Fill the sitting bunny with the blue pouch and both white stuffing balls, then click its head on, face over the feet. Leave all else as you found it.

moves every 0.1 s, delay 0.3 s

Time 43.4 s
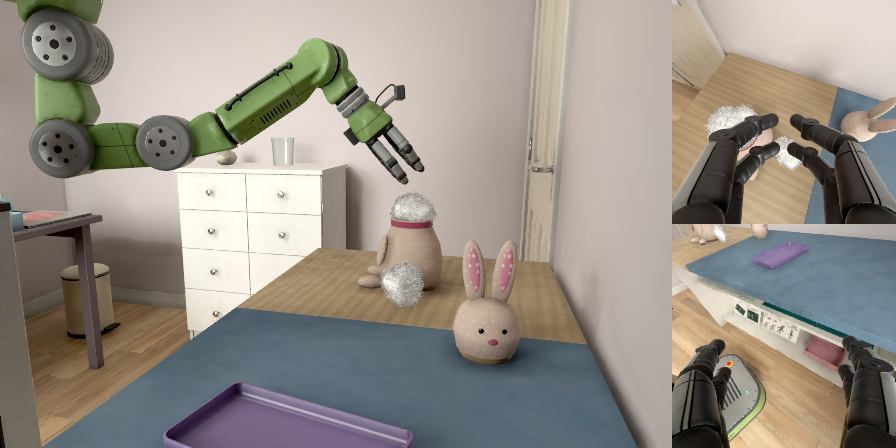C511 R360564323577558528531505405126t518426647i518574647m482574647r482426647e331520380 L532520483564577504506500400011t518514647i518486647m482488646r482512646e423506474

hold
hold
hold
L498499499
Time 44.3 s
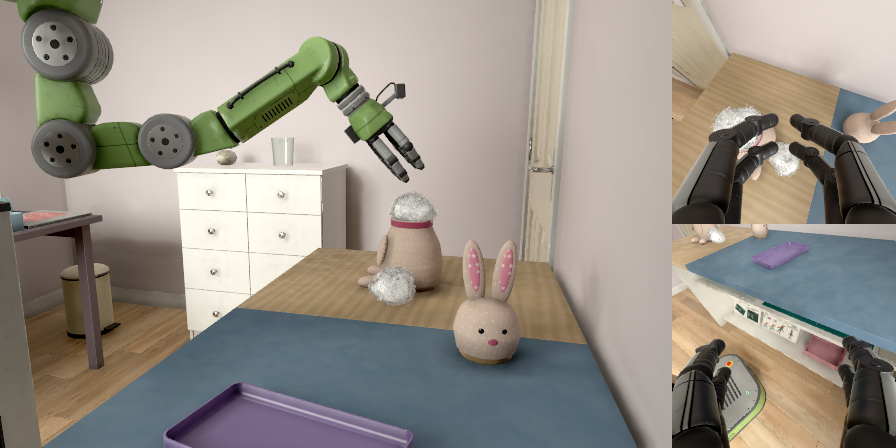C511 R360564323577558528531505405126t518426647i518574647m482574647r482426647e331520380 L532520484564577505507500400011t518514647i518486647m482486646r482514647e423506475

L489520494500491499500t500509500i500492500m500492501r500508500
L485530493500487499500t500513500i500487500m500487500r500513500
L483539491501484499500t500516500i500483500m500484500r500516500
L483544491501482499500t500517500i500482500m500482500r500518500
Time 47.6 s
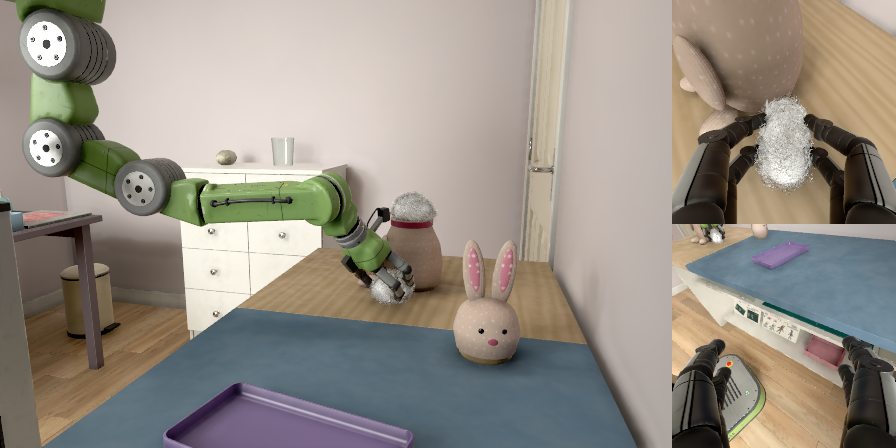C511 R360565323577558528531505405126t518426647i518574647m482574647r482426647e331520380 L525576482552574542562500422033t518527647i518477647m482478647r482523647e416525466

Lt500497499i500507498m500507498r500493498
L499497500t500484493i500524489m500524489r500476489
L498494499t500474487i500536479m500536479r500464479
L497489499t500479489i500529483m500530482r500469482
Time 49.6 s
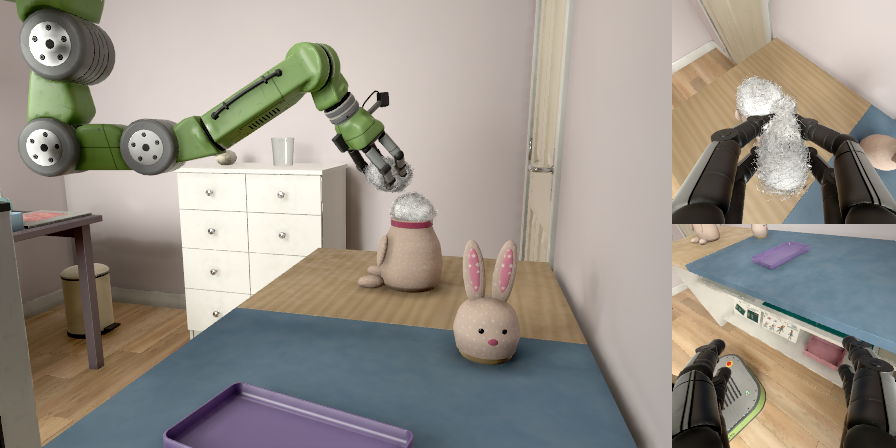C511 R360564323577558528531505405126t518426647i518574647m482574647r482426647e331520380 L525522485557577529544501410009t518513647i518488647m482488647r482512646e420507470

hold
L501500504i500503499
L504500509
L507501517
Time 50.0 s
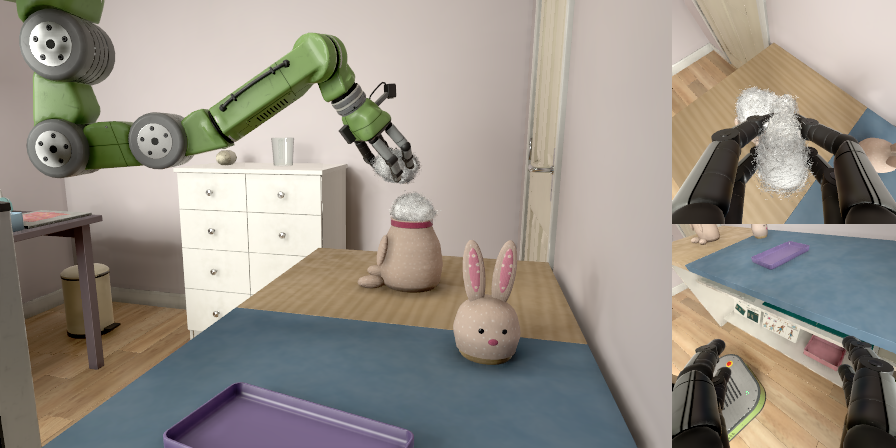C511 R360564323577558528531505405126t518426647i518574647m482574647r482426647e331520380 L528520486558577528543500410009t518513647i518487647m482488647r482513647e422505470

L510502524r500498499
L514503530
L515506531
L514509529
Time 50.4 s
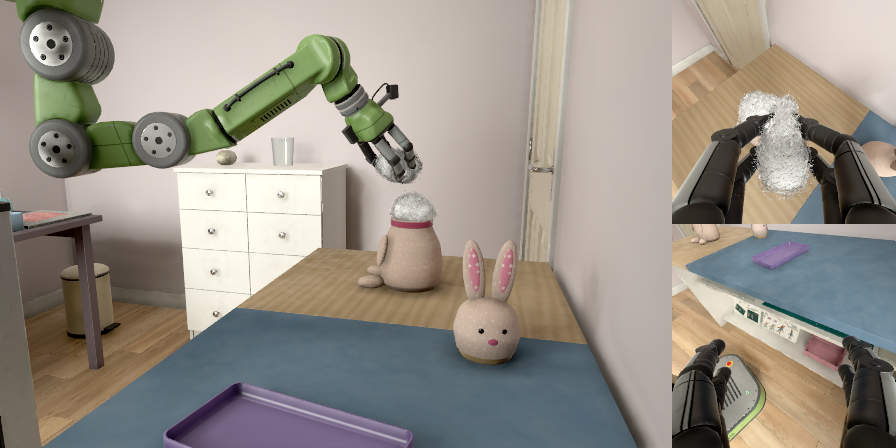C511 R360565323577558528531505405126t518426647i518574647m482574647r482426647e331520380 L529520490558577528543501410010t518513647i518487647m482488647r482513647e424505471

L511512524500500499500
L507517516
L503520509
L500522504
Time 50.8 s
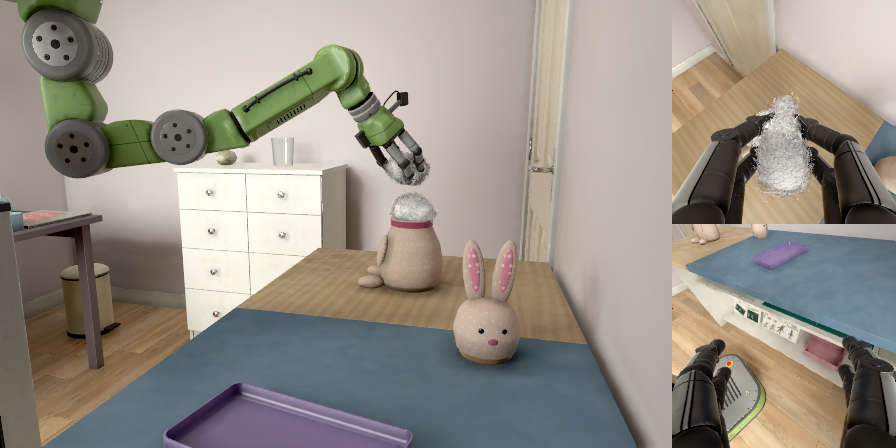C511 R360564323577558528531505405126t518426647i518574647m482574647r482426647e331520380 L536523502558577528543500410010t518513647i518487647m482488647r482513647e429504476

L499523501
L499523500
L499521500
L499519500m500502500
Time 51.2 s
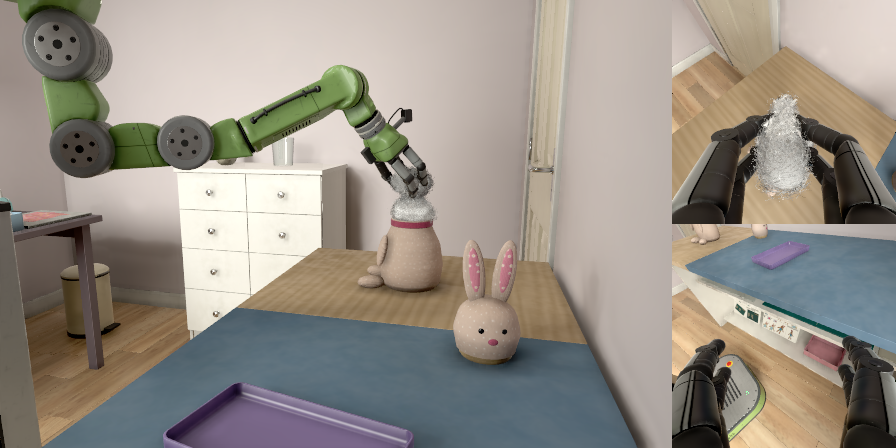C511 R360564323577558528531505405126t518426647i518574647m482574647r482426647e331520380 L538531507558577528543500410010t518513647i518487647m482488647r482513647e430507478

L499515500
L499509500
L499504500
L499499500
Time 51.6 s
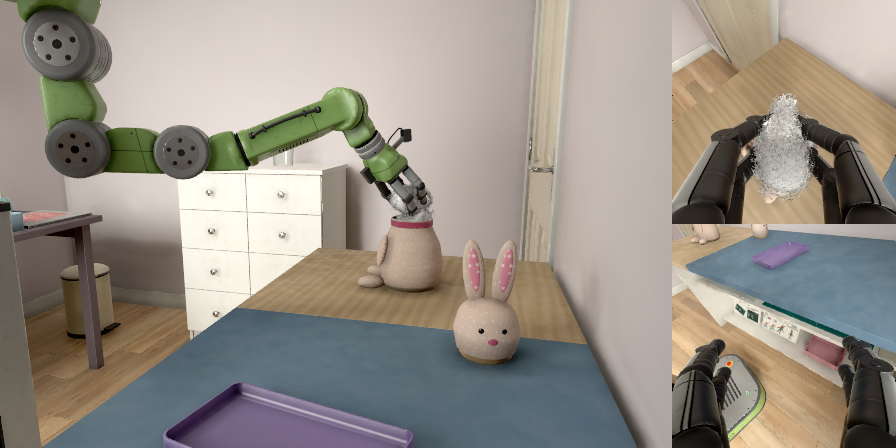C511 R360564323577558528531505405126t518426647i518574647m482574647r482426647e331520380 L538541507558577528543500410010t518513647i518487647m482488647r482513647e428511478

L499495500t500499499i500502499m500501499
L499493500t500509501i500492501m500491501r500509501
L499494500t500527502i500473502m500472502r500528502
Lt500537500i500462499m500461500r500539500
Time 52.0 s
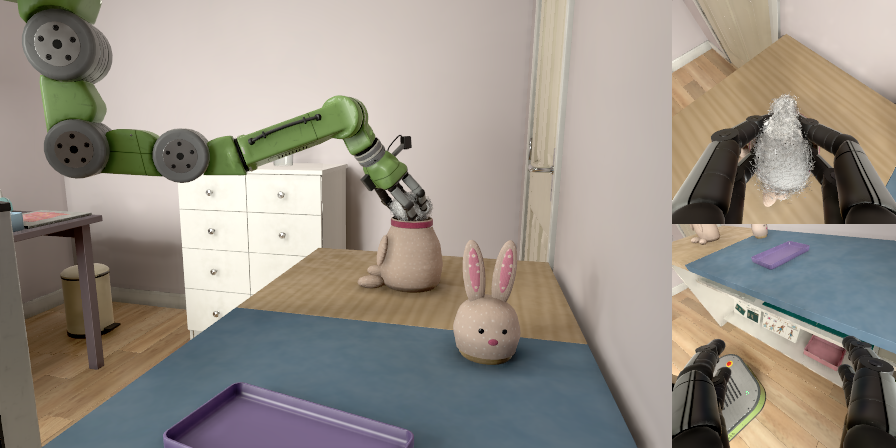C511 R360564323577558528531505405126t518426647i518574647m482574647r482426647e331520380 L538544507558577528543500410010t518513647i518487647m482488647r482513647e428512478

Lt500530498i500466497m500467498r500533498
Li500481497m500477497r500522497
Lr500513498
Li500498500m500496499r500504499
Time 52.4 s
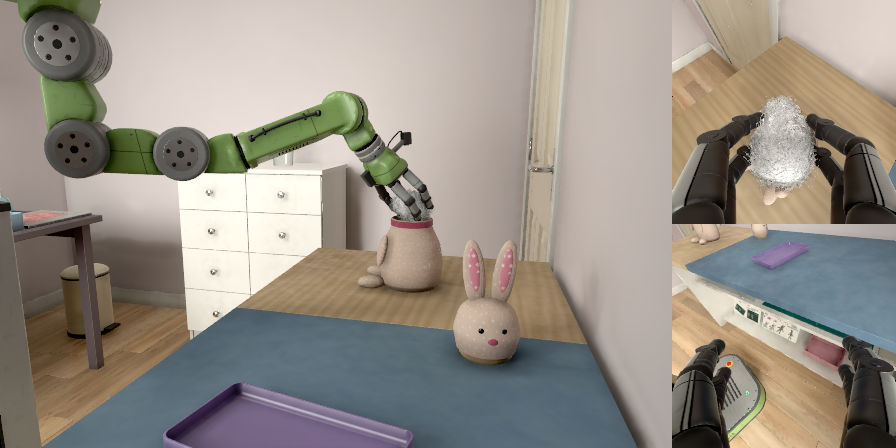C511 R360564323577558528531505405126t518426647i518574647m482574647r482426647e331520380 L539542507558576528543500410058t518539649i518464649m482466649r482535649e428511478

Lr500500501
Lr500499500
hold
Lr500499500
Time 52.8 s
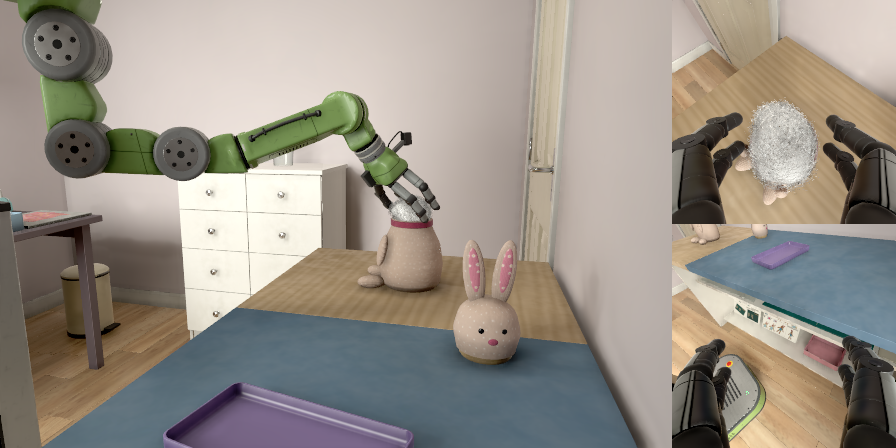C511 R360564323577558528531505405126t518426647i518574647m482574647r482426647e331520380 L539542507558577528543500410093t518555646i518445646m482445646r482556646e428511478

L499496501
L499492501
L499483500
L498475500t500499500i500502500m500503500r500498500
L499470500t500493500i500507500m500508500r500493500
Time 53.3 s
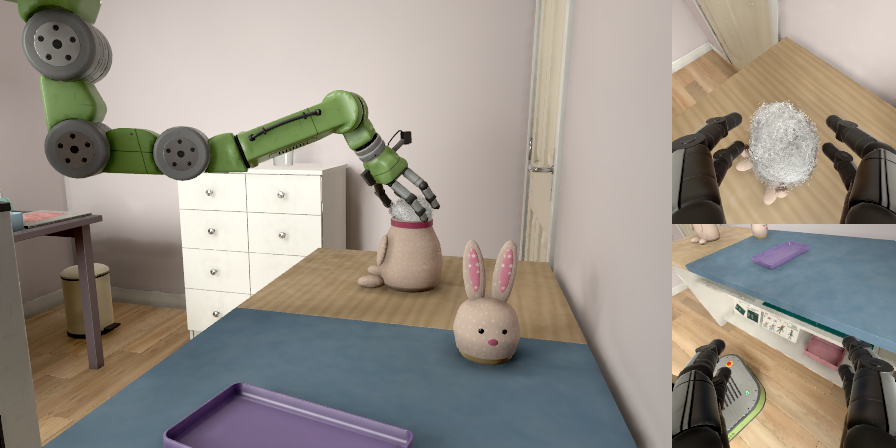C511 R360564323577558528531505405126t518426647i518574647m482574647r482426647e331520380 L539541507558576528543500410093t518555646i518445647m482445646r482555647e428511478

L499471500t500488500i500512500m500513500r500488500
L499480500i500512500m500513500r500488500
Lt500494500i500512500m500513500r500488500
L499498500t500496500i500512500m500512500r500488500
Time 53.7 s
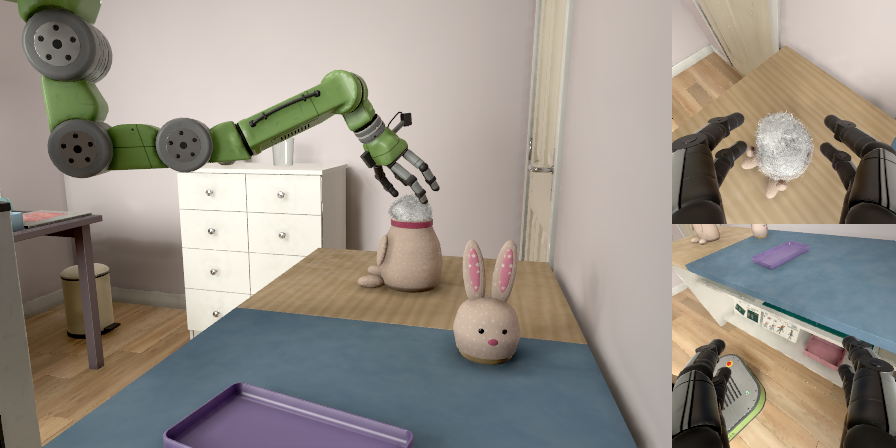C511 R360564323577558528531505405126t518426647i518574647m482574647r482426647e331520380 L538531507558576528543500410085t518550646i518449647m482450646r482551647e429507478

Lt500496500i500512500m500512500r500488500
Lt500493500i500512500m500512500r500488500
Lt500489500i500512500m500511500r500488500
Lt500488500i500512500m500511500r500488500
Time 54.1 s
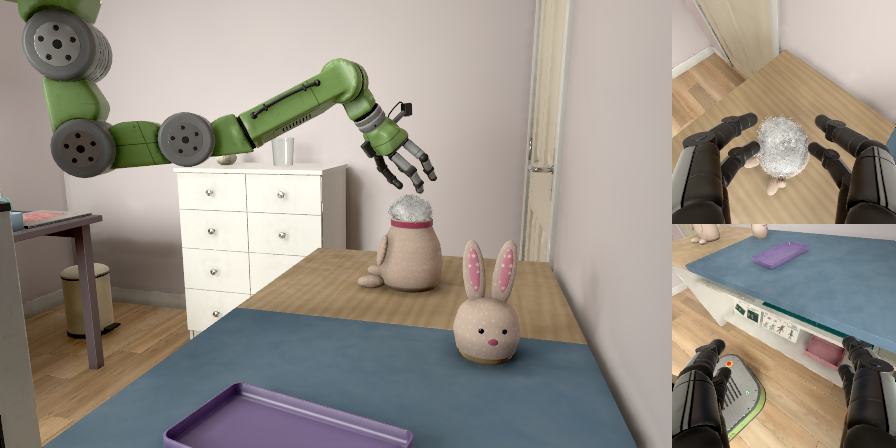C511 R360564323577558528531505405126t518426647i518574647m482574647r482426647e331520380 L538527507558576528543500410060t518541646i518464647m482465646r482536647e430505478

Lt500488500i500511500m500510500r500489500
Lt500488500i500505500m500504500r500495500
Lt500494500r500498499
Lt500491497i500515494m500515495r500485494
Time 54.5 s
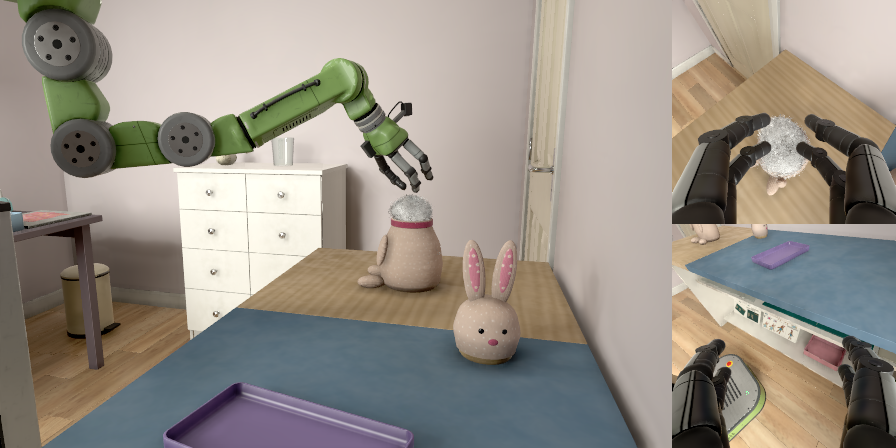C511 R360564323577558528531505405126t518426647i518574647m482574647r482426647e331520380 L538527507558576528543500410034t518528647i518479647m482479646r482521647e430505478

Lt500497500i500502500m500502500r500498500
Lt500494499i500508498m500507498r500493498
Lt500501502i500494503m500495503r500506503
L499500501t500497499i500504499m500504499r500496499
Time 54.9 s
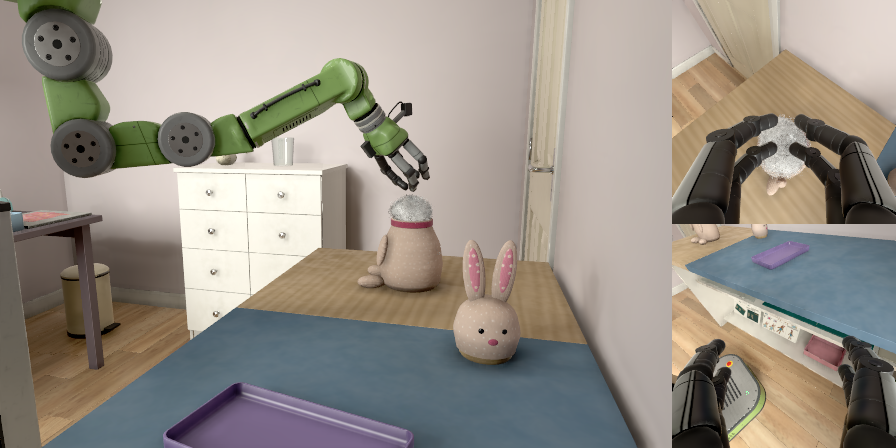C511 R360564323577558528531505405126t518426647i518574647m482574647r482426647e331520380 L538527507558576528543500410012t518517645i518489644m482488644r482511644e430505478

Lt500501501i500495502m500496502r500505502
L499502502i500496501
L500504503
L500509503
L499514502m500499500
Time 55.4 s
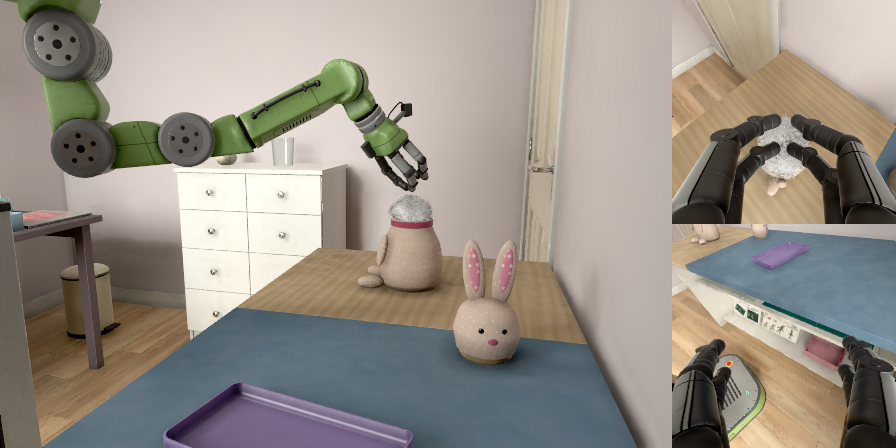C511 R360564323577558528531505405126t518426647i518574647m482574647r482426647e331520380 L538527507558577528543500410009t518514646i518489645m482489645r482511645e430505478

L499519501
L499520500
L499519500
L499518500
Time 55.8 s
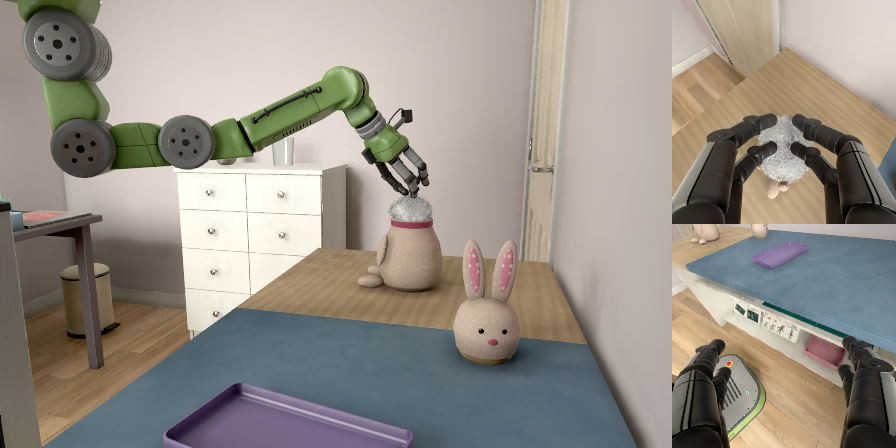C511 R360564323577558528531505405126t518426647i518574647m482574647r482426647e331520380 L539532509558577528543500410015t518516647i518484647m482485647r482516647e430507479

L499515500m500499500
L499512500
L499508500
L499505500
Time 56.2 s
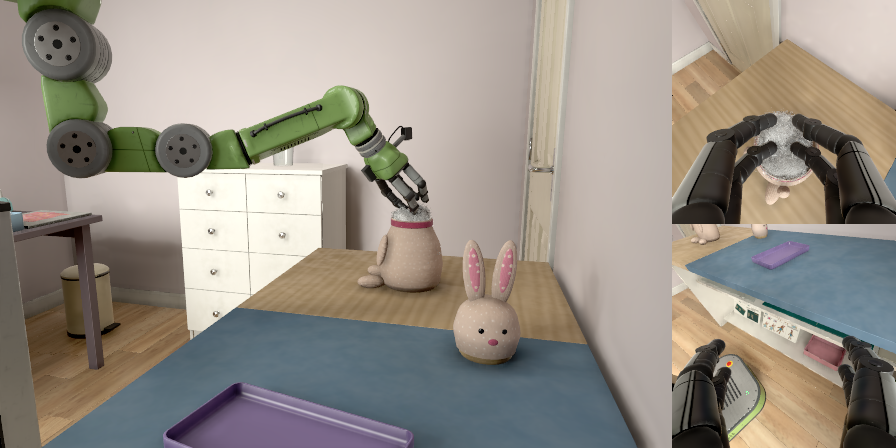C511 R360564323577558528531505405126t518426647i518574647m482574647r482426647e331520380 L539540508558577528543500410015t518516647i518484647m482485647r482516647e429510479

Lm500499500
hold
hold
L499496501
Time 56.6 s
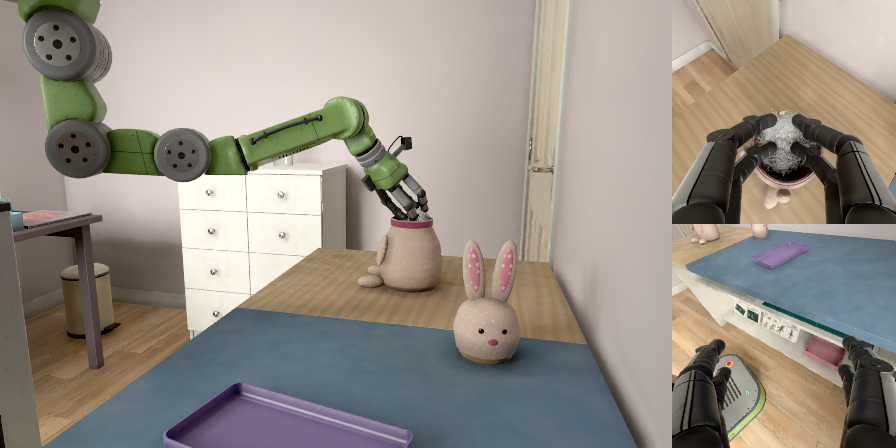C511 R360564323577558528531505405126t518426647i518574647m482574647r482426647e331520380 L539544508558577528543500410015t518516647i518484647m482484647r482516647e428512478

L499491500
L499483497500500499500
L497478492500501498500
L495477481501504497500
L493480470502506495500t500503500i500497500m500498500r500503500
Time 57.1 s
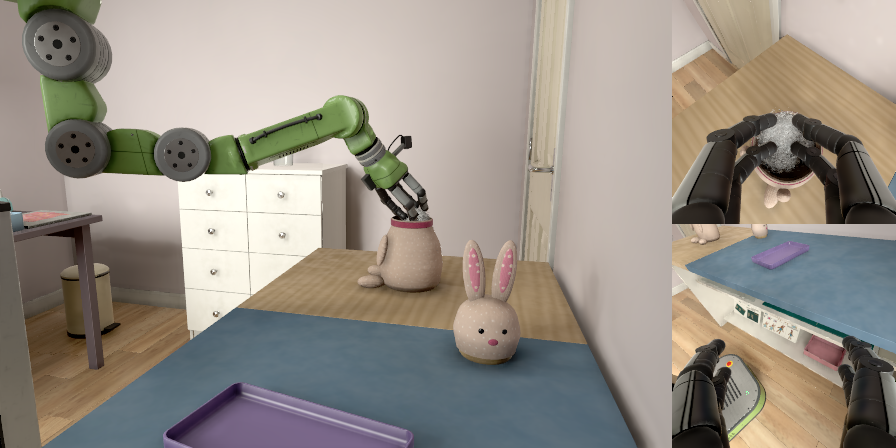C511 R360564323577558528531505405126t518426647i518574647m482574647r482426647e331520380 L539543508558577528543500410015t518516647i518484647m482484646r482516647e428511478

L491489459503507493500t500508500i500492500m500492500r500508500
L490499451503508492500t500513500i500487500m500487500r500513500
L490507447503508492500t500516500i500483500m500483500r500517500
L490512448503508492500t500517500i500482500m500482500r500518500
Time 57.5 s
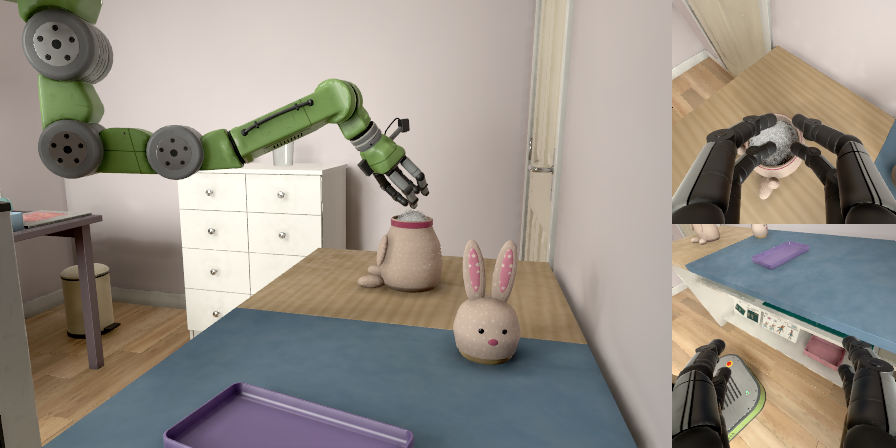C511 R360564323577558528531505405126t518426647i518574647m482574647r482426647e331520380 L537534501563573526538500408017t518517647i518484647m482483646r482516647e425511476

L490516448502509491500t500517500i500482500m500482500r500518500
L491518449501509491500t500517500i500482500m500482500r500518500
L492519450501509491500t500517500i500482500m500482500r500518500
L493521450501509491500t500518500i500481500m500482500r500519500
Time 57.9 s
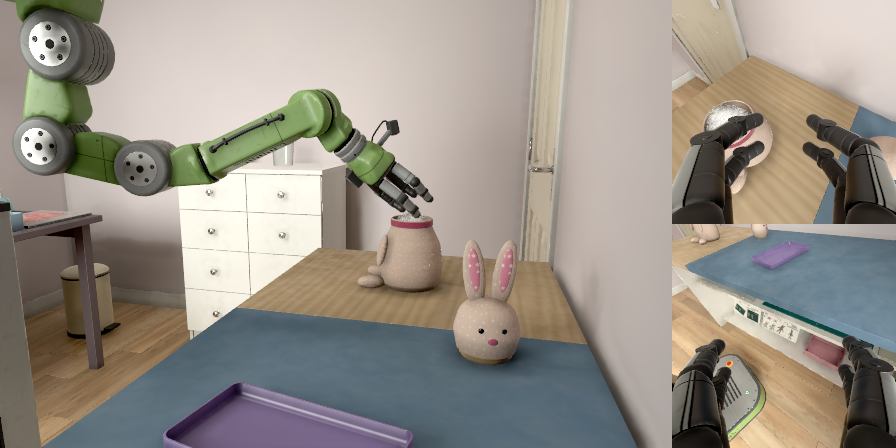C511 R360565323577558528531505405126t518426647i518574647m482574647r482426647e331520380 L534536478574564521527500404052t518535647i518466647m482466647r482534647e414518469

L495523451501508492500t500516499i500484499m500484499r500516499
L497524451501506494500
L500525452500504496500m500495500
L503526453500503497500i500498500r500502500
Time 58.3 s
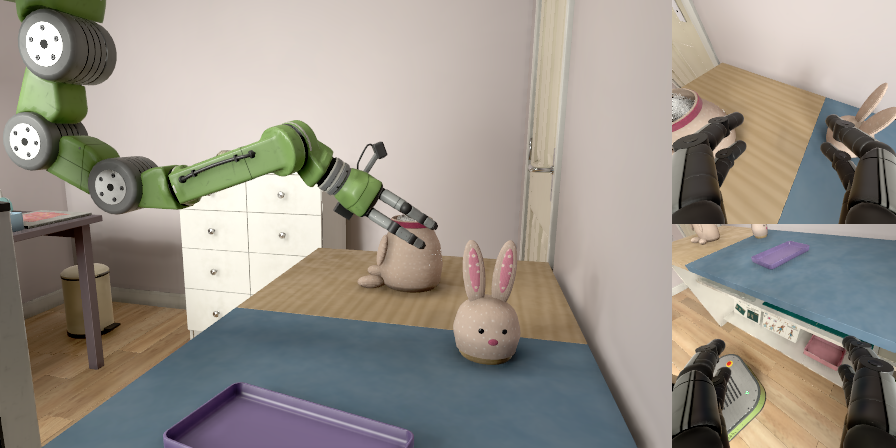C511 R360565323577558528531505405126t518426647i518574647m482574647r482426647e331520380 L531544456584553512515500401098t518558647i518443647m482444647r482557647e405525466

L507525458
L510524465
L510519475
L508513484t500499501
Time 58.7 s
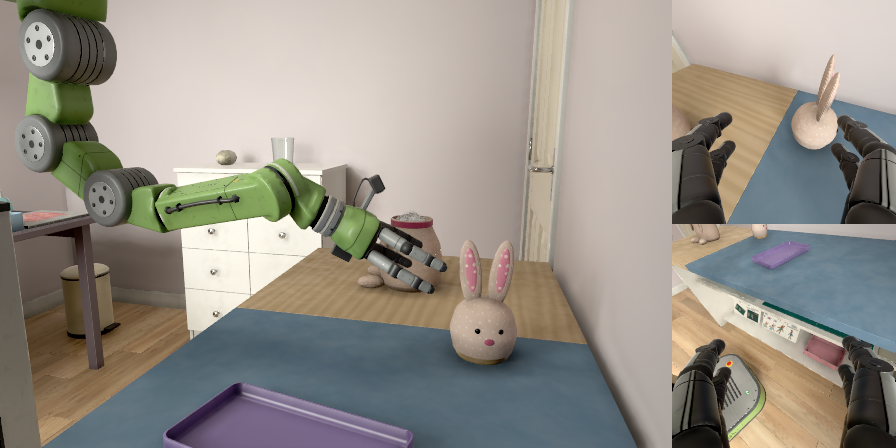C511 R360565323577558528531505405126t518426647i518574647m482574647r482426647e331520380 L531555435588547508509500400118t518567646i518434646m482433647r482566646e406529461

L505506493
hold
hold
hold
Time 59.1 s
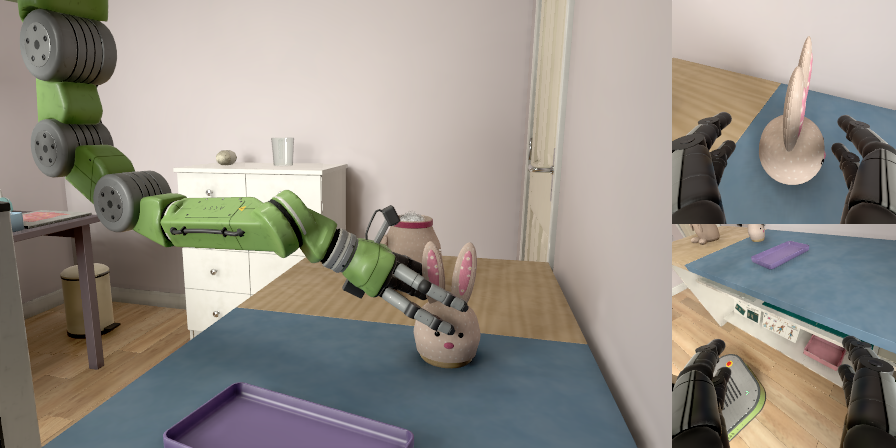C511 R360565323577558528531505405126t518426647i518574647m482574647r482426647e331520380 L536563423588547507508501400118t518568646i518433647m482433647r482567647e413530455

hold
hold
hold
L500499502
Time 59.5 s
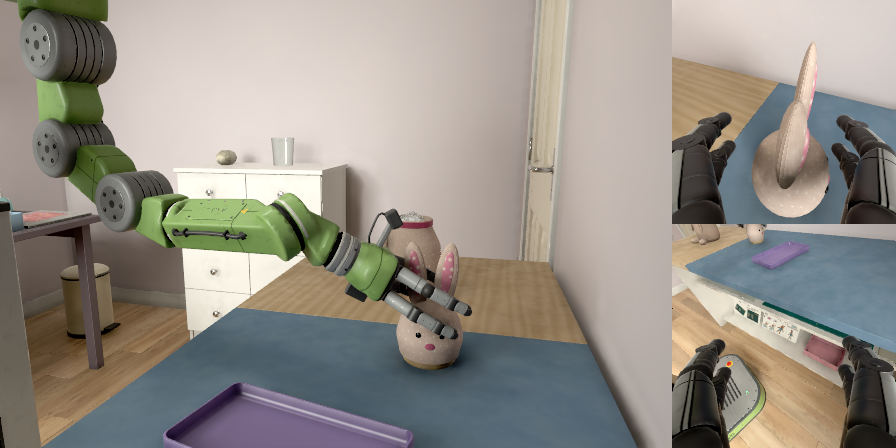C511 R360565323577558528531505405126t518426647i518574647m482574647r482426647e331520380 L536564422588547507508500400118t518567647i518433647m482433647r482567647e413530455

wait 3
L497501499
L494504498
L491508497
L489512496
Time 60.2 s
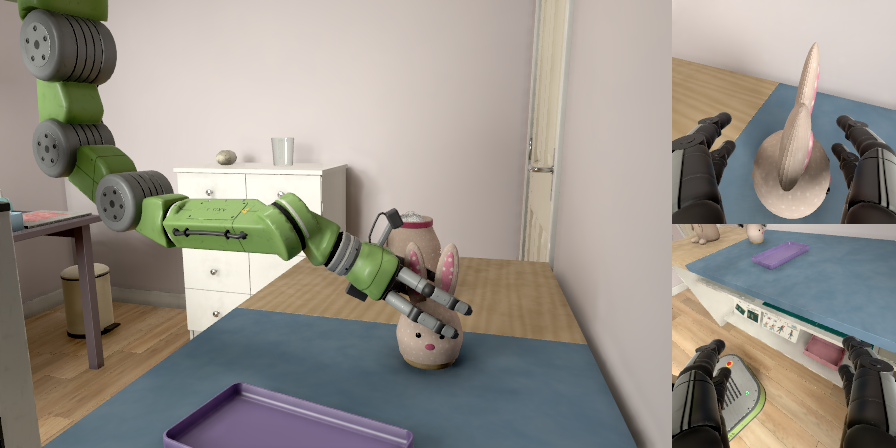C511 R360565323577558528531505405126t518426647i518574647m482574647r482426647e331520380 L536564422588547507508500400118t518567647i518433647m482433647r482567647e413530455

L489515497
L491515498t500498500i500503500m500502500r500497500
L495512499t500492500i500508500m500508500r500492500
L498509500t500489500i500512500m500511500r500488500
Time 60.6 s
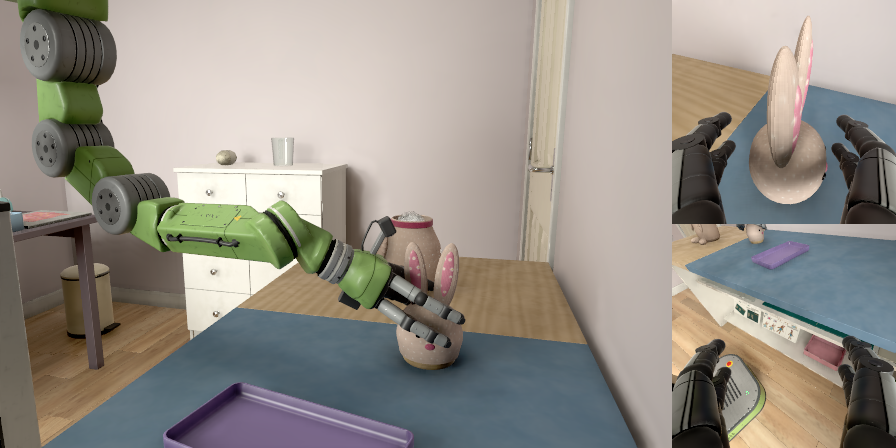C511 R360565323577558528531505405126t518426647i518574647m482574647r482426647e331520380 L533567421588547507508500400118t518567647i518433647m482433647r482567647e411531455

L499504501t500491500i500512500m500511500r500489500
Lt500494500i500512500m500511500r500488500
Lt500496500i500512500m500511500r500488500
Lt500495500i500505500m500510500r500495500
